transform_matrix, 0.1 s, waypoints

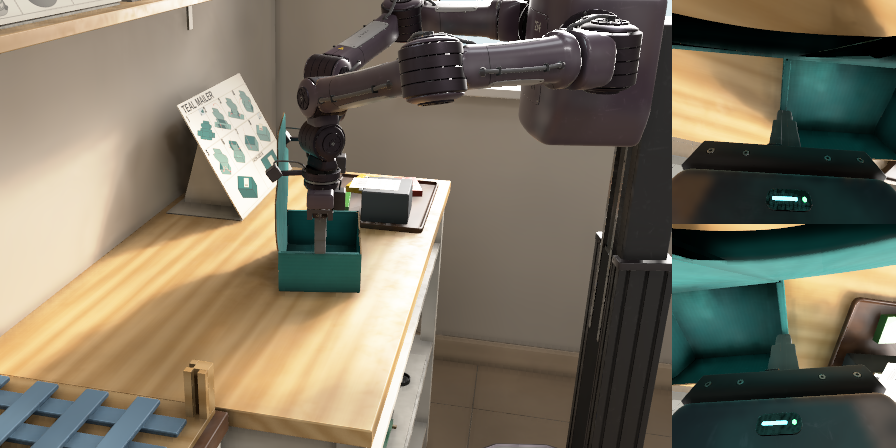R 521 -111 953, 1 0 -100, 0 -100 0, 0. L 521 114 953, 0 0 -100, 0 -100 0, 0. Base. Camera 482 1500 1534, 1 -93 -36, -100 -1 2
right matrix: 1.000 0.003 0.005 0.521 0.003 -1.000 0.003 -0.111 0.005 -0.003 -1.000 0.953; gripper: 0.000
left matrix: 1.000 0.000 0.002 0.521 0.000 -1.000 -0.002 0.114 0.002 0.002 -1.000 0.953; gripper: 0.000
base: 0.000 0.000 0.000

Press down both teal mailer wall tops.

right matrix: 1.000 0.012 0.003 0.520 0.012 -1.000 -0.003 -0.112 0.003 0.003 -1.000 0.940
left matrix: 1.000 -0.001 -0.002 0.520 -0.001 -1.000 -0.001 0.116 -0.002 0.001 -1.000 0.941
base: -0.001 0.000 0.000
